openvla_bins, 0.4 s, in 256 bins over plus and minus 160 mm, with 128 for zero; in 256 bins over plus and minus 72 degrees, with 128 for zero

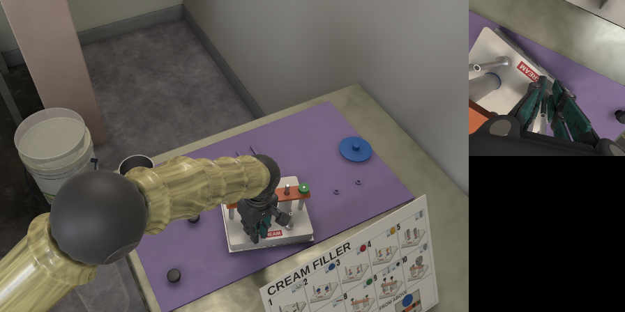R 52 182 1218, 0 62 79, -83 44 -35, 14. Base. Camera 1132, 0 -64 -77

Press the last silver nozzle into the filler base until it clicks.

128 119 116 128 128 128 67 128 128 128
